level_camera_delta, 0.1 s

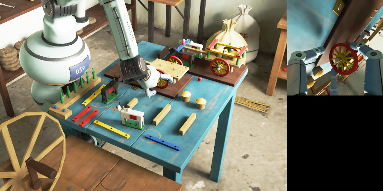R 52 796 1202, 37 69 62, 35 -72 59, 84, tips 0 -39 145, 49 23 147, -50 24 147. Base. Camera 849, 0 58 81, 100 1 0

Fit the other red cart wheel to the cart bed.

R501499502500500500485t500501500i487497500m513497500
